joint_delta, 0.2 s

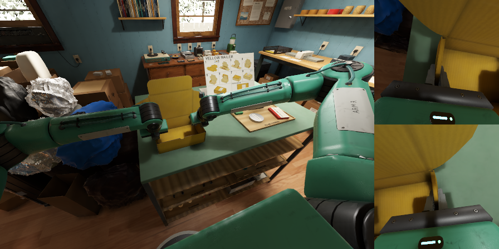R joints 113 53 -122 122 60 -63 80, 594 -255 49, 55 -3 -84, -2 -100 3, 9. L joints 91 16 -94 104 65 -86 89, 582 -30 41, 42 0 -91, -2 -100 -1, 9. Torso joints 529. Base. Head -20 41. Camera 134 -30 488, 70 -26 -66, -34 -94 0

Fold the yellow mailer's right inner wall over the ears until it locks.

R496489497498492486509499 L501498501500501501500498 B500500500 E500500
